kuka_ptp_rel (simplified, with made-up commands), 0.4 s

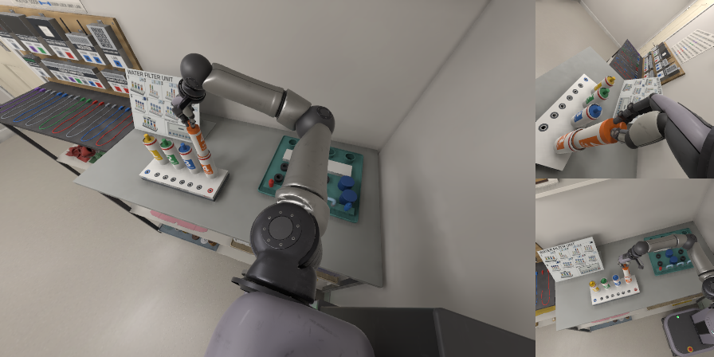R joints 73 94 125 102 -101 -72 24, 461 -439 311, 3 -2 -100, 97 -25 3, 7, tips 12 28 104, 20 44 105, 6 50 105, -8 36 47. Torso joints 768. Base. Head -71 54. Camera 74 -72 671, 19 -55 -82, -95 -32 0

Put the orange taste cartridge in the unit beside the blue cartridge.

PTP_REL {A1 -4.34, A2 3.18, A3 -8.99, A4 3.05, A5 -2.75, A6 13.54, A7 3.44}
GRIP(0.0)
